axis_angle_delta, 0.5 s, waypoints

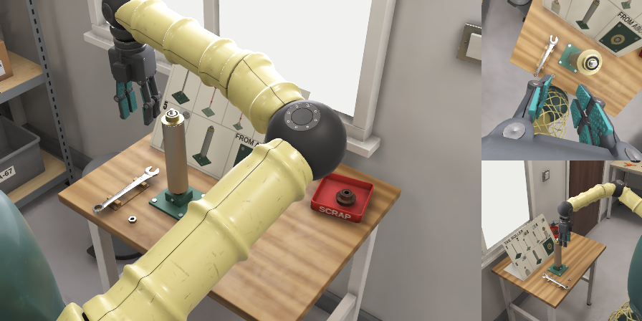R 509 327 304, 1 -1 -100, 53 -85 1, 46. Camera 115 -625 962, 45 65 -62, 83 -56 1

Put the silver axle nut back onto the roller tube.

position: -5.1 0.0 -18.6; rotation: 0.00 0.03 1.00 20.5
